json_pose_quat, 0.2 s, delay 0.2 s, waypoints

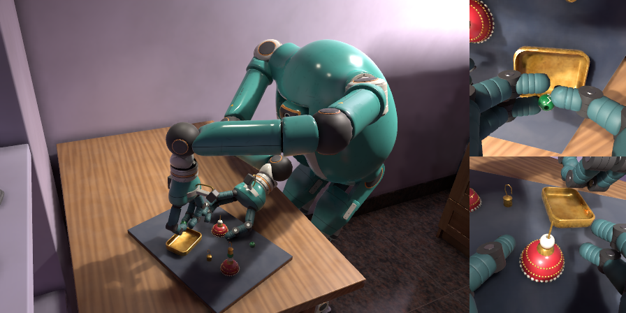R 541 249 36, 91 24 -33, 32 -92 22, 63, tips 0 -39 146, 12 47 147, -12 37 146. L 631 251 60, 0 0 -100, 84 54 0, 3, tips 0 11 128, 12 -6 129, -12 -12 131. Base. Camera 902 924 663, -44 -75 -49, -87 49 4
{"right": {"position": [0.541, 0.249, 0.036], "rotation": [0.006, -0.791, -0.200, -0.578], "gripper": 0.063, "thumb": [0.000, -0.039, 0.146], "index": [0.012, 0.047, 0.147], "middle": [-0.012, 0.037, 0.146]}, "left": {"position": [0.631, 0.251, 0.060], "rotation": [0.001, 0.480, 0.877, 0.002], "gripper": 0.003, "thumb": [0.000, 0.011, 0.128], "index": [0.012, -0.006, 0.129], "middle": [-0.012, -0.012, 0.131]}, "base": [0.000, 0.000, 0.000]}

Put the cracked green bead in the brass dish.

{"right": {"position": [0.537, 0.247, 0.036], "rotation": [0.009, -0.791, -0.201, -0.578], "gripper": 0.061, "thumb": [0.000, -0.038, 0.146], "index": [0.012, 0.038, 0.147]}, "left": {"rotation": [0.003, 0.481, 0.877, 0.003], "gripper": 0.000, "thumb": [0.000, 0.008, 0.127], "index": [0.012, -0.006, 0.128], "middle": [-0.012, -0.006, 0.128]}, "base": [-0.001, 0.000, 0.000]}
